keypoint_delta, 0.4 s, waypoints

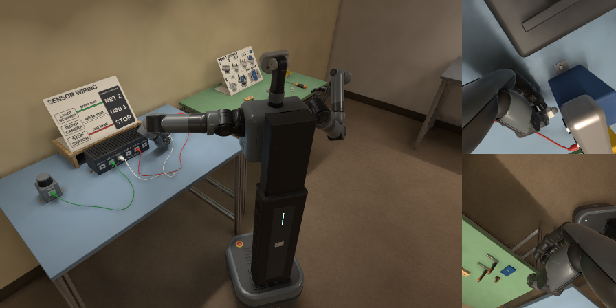R 516 871 1779, -83 27 50, 17 96 -24, 26, tips 17 25 124, 25 68 125, 6 68 125, -13 41 66. L -384 1047 1565, 51 21 83, 8 -98 20, 6, tips 17 -34 123, 24 -56 125, 6 -56 124, -14 -43 56. Base. Camera 1091, 0 60 80, 100 0 0

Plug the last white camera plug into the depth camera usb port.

R500500500501504499499496501t500500501i500500500m500500500r500500500 L499499502500506500501495502t505472488i499518492m500509496r500500500 B500500500
